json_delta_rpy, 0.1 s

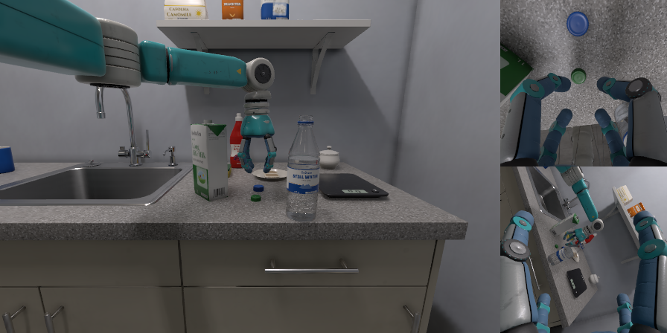R 332 -70 321, 15 99 -7, 96 -13 26, 126, tips 0 -73 123, 72 0 123, 0 72 123, -72 0 123. L 548 441 89, 4 -2 -100, 99 -12 4, 43, tips 0 29 123, 28 0 123, 0 -28 123, -28 0 123. Camera 143 66 210, 69 69 -22, 71 -71 0

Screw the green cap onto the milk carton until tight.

{"left": {"position": {"x": -0.1, "y": -0.8, "z": -0.5}, "rotation": {"roll": 0.3, "pitch": 0.2, "yaw": 0.2}, "grip": 0.35}}
